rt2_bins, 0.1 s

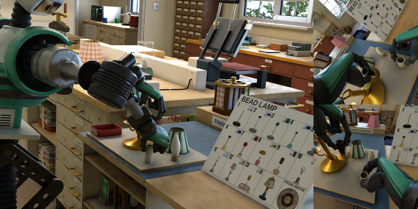R 443 -178 66, 6 57 -82, 100 -9 1, 23, tips 15 27 124, 24 65 125, 7 65 125, -10 41 65, -21 40 58. L 504 -73 143, 0 1 -100, -86 52 1, 22, tips 15 -29 124, 23 -66 125, 6 -66 125, -10 -40 63, -21 -39 57. Base. Camera -374 -1483 572, 52 82 -22, 85 -53 6

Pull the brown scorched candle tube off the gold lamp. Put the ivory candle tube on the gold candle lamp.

0 128 128 128 128 128 128 235 128 128 128 128 128 128 127 127 128 128 128 127 128 128 128 128 128 128 128 128 128 237 128 128 128 128 128 128 128 128 128 128 128 128 128 128 128 128 128 128
